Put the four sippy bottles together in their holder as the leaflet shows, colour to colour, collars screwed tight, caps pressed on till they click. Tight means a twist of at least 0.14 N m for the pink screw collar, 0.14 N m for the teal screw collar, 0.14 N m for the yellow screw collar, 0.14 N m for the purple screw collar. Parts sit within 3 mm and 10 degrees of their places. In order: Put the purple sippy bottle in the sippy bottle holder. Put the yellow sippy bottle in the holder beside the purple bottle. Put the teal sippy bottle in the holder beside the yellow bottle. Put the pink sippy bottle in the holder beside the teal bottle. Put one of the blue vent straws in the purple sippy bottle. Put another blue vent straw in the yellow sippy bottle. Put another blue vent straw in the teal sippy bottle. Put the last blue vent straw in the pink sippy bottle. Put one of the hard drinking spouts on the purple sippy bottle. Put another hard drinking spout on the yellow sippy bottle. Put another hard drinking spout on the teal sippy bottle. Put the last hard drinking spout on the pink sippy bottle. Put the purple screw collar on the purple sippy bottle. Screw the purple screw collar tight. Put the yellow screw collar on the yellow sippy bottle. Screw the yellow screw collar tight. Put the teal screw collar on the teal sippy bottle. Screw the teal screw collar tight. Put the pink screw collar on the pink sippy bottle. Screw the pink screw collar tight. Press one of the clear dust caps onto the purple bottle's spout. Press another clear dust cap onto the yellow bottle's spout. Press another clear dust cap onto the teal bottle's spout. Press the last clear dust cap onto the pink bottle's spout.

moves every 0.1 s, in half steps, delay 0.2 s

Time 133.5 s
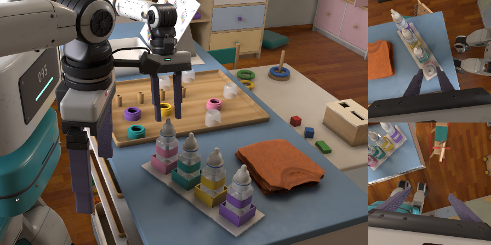C531 R473610387500600500494500400128e422540332 L499646502510596473406500466044e445592578

L456540589510476506500
L456542589510476506500
L457542588510476506500
L456542586510478506500e419504503
L456540586509476508500e422504498
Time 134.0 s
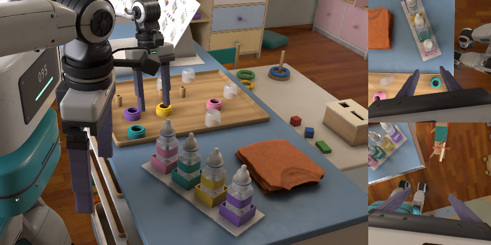C531 R473610387500600500494500400128e422540332 L488652524510598483415500447068e423594583

Re499500501 L456540586509476508500e426504493
L454540588509476508500
L456540586509476508500
L456542586509476508500
L457540585509478508500e457494488
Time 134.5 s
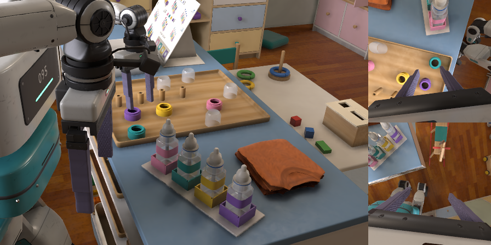C531 R473610387500600500494500400128e422540332 L475663548507600493429500429068e402594582

L461534575506480508500e465500491
L467528559505484507500
L482516532503490503500
L494504510
hold
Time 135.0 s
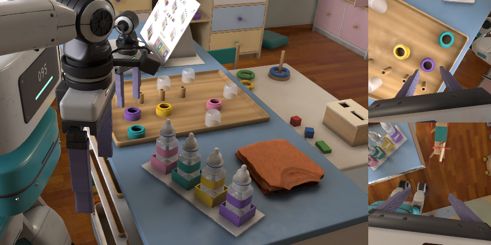C531 R473610387500600500494500400128e422539332 L464673569500600499445499416068e390592579

hold
L518510489
L530522481
L525536484
L512546492
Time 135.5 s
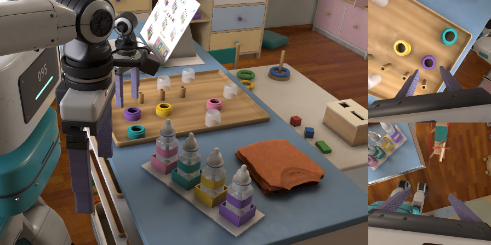C531 R472610387500600500494500400128e422539332 L465674569500600500446500416068e392593579

L503542497
L501532499
L500516500
hold
L500500500
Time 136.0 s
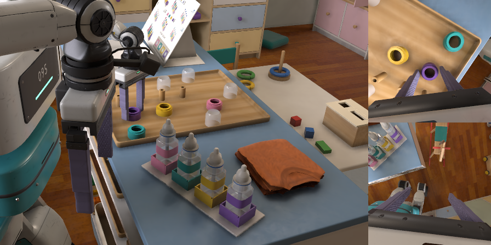C531 R473610387500600500494500400128e422539332 L468684566500600500446500416068e399592581

L500500500500500500460
L500500500500500500460
L500500500500500500460
hold
L500500500500500500460
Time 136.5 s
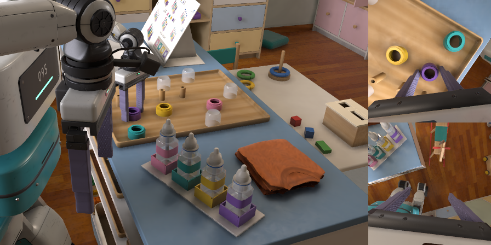C531 R473610387500600500494500400128e422539332 L468685566500600500446500416060e399592581

L500500500500500500490
L500500500500500500490
L500500500500500500490
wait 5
L500468500
L501434499e481506494
L501410496e478508494
L502398494e491508495
Re500498500 L505392488500496503500e504504501
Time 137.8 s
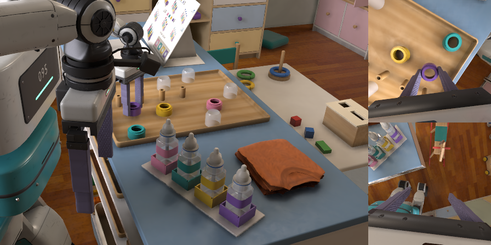C531 R473610387500600500494500400128e422540332 L468676566501600500446500416053e395593580

L510394480500494503500e525506508
L518400465500490503500
L525410450499486501500
L535436430500482500500
L544462414500478500500
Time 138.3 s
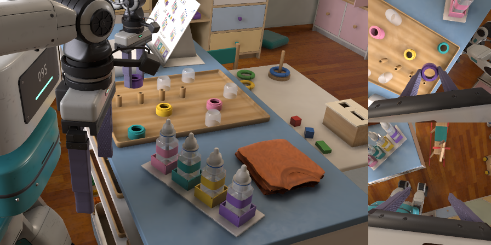C531 R473610387500600500494500400128e422539332 L471650562500600500450500413053e399594581

L550484405499474501500
L551496403499474501500
L552500402499474499500
L552500402499474499500
L552500402499472499500
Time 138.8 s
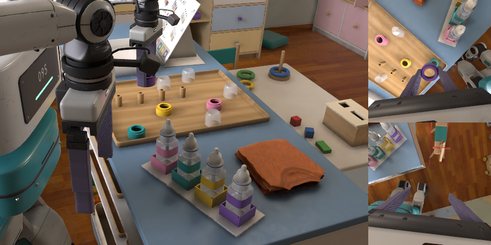C531 R473610387500600500494500400128e422539332 L483640539499600501469500405053e426592583

L551500403499472499500
L549500402499474499500e602492449
L551500403499474499500e596488440
L551500403499474499500e589486432
L551500403499474499500e583492427
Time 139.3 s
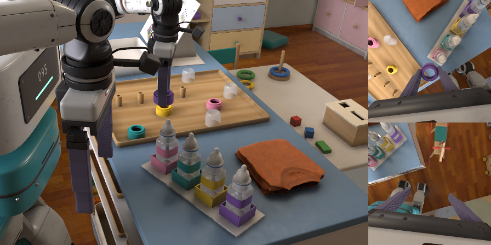C531 R473610387500600500494500400128e422539332 L497640512499600500494500400053e456592572

L551500403499474499500
L551502403499474499500
L551504403500474497500
L551502403500476497500
L551504403499476499500
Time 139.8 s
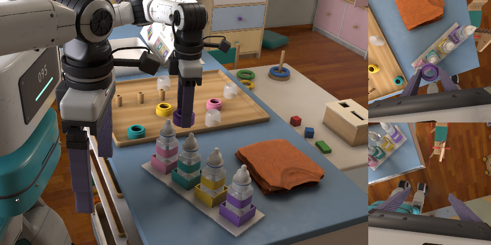C531 R473610387500600500494500400128e422540332 L512640483499600500522500402053e482589547

L551506403499478499500
L552508405500478497500
L551506406500480497500
L545506417499482499500
L537506434499486499500
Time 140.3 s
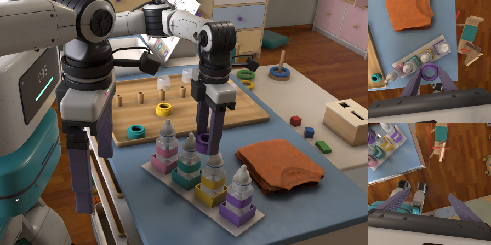C531 R473610387500600500494500400128e422540332 L524642459499600501540501409053e492588525

L525504463
L511500488498498496500
hold
hold
hold
